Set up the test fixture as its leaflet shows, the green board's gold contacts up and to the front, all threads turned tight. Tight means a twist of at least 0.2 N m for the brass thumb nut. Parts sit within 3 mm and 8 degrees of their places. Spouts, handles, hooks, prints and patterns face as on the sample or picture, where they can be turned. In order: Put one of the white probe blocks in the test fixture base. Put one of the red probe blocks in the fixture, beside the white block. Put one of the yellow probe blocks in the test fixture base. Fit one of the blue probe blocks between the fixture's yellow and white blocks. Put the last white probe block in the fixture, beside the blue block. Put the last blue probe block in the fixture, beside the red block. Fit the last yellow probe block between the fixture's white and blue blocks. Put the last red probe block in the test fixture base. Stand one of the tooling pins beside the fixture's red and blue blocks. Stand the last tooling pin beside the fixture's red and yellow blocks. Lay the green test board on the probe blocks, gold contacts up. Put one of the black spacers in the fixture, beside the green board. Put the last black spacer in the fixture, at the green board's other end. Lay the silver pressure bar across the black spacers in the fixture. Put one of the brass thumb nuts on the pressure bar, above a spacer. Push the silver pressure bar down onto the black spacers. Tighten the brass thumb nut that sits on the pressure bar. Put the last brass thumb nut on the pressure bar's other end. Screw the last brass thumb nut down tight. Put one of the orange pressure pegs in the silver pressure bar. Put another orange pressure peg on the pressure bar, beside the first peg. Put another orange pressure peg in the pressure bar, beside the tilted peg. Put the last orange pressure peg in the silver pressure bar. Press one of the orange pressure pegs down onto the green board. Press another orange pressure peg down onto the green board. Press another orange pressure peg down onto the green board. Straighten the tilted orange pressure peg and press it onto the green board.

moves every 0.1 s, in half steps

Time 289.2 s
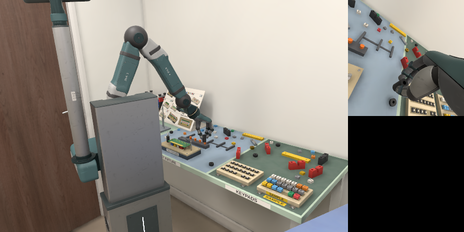C517 R532628567500600500593500538011t515533624i524559625m506559625e461502535

B500500552
B500500547
B500500541
R500500500 B500500535
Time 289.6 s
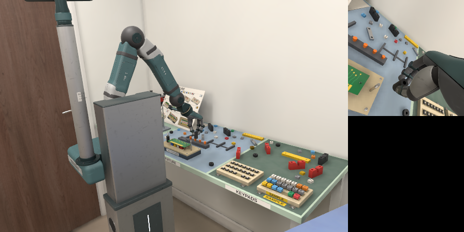C517 R521628581500600500585500552011t515533624i524559625m506559625e457502537

B500500528
B500500521
R501498498 B500500514
Rt500510498m501496499 B500500507
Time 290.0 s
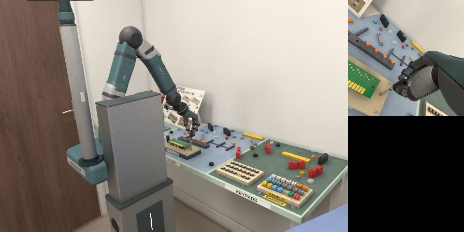C517 R517628586500600500581500558011t515533624i524559625m506559625e455502538

hold
hold
hold
R500502500
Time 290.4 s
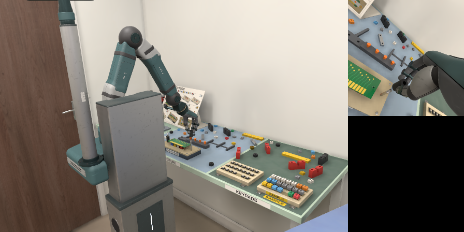C517 R516628587500600500581500558011t514533625i524559625m507560625e455502538

R495512497501500498500
R492524494502500497500
R495528497502500497500
R498528499
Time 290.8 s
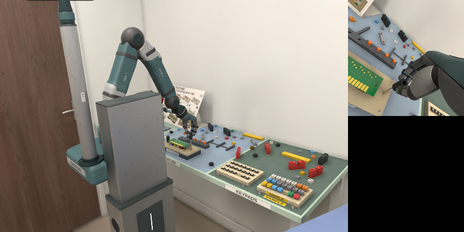C517 R515631586502600501581498558011t514533625i524559625m507560625e457503540

R500536500
R500544500
R500554500
R500558500
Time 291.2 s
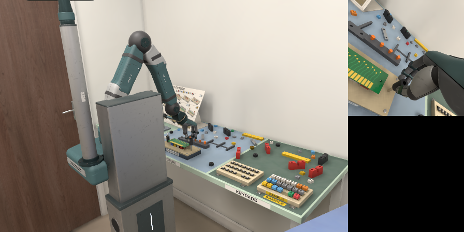C517 R515641586502600501581498558011t514533625i524559625m507560625e465508546

R500548500
R500532500
R497514501
Rt502510497m499494498
